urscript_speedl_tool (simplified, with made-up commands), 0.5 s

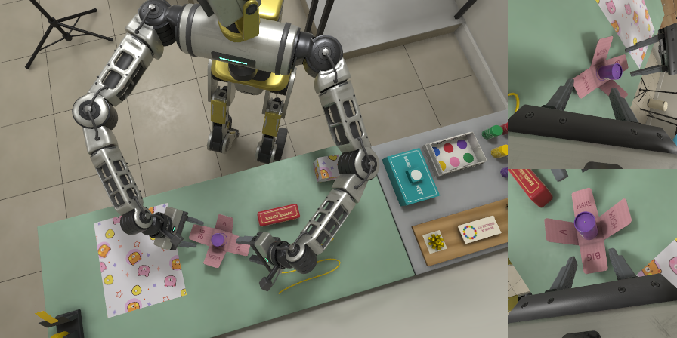R -184 888 -3, 55 82 -16, -27 0 -96, 60. L -23 867 -50, -65 76 5, -51 -48 71, 66. Base. Camera 940, 0 97 22, 100 0 0

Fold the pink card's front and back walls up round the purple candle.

right: speedl(in_tool([-0.094, -0.001, -0.010, 0.03, -0.07, -0.05]), a=5)
right: rq_move(255)
left: speedl(in_tool([-0.015, -0.021, 0.026, 0.00, 0.00, -1.01]), a=5)
left: rq_move(101)
set_base([0.000, 0.000, 0.000])
